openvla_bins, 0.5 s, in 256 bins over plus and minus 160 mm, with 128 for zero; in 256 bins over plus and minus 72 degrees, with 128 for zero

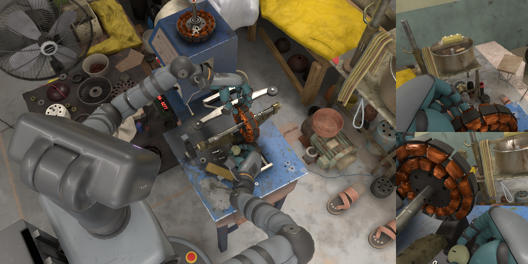R 124 60 1130, -39 -30 87, 85 -48 21, 12, tips 15 28 124, 16 67 126, 7 43 73, -10 40 65, -21 39 59. L 128 -74 1040, 40 74 55, -86 51 -6, 25, tips 15 -28 124, 21 -68 126, 4 -68 126, -12 -66 121, -27 -64 109. Camera 1747, -7 -49 -87

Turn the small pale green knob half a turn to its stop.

125 128 129 137 156 179 0 130 138 121 130 119 120 128 128 124 128 128 125 129 128 125 128 128 128 128 128 128 27 128 128 128 128 128 128 128 128 128 128 128 128 128 128 128
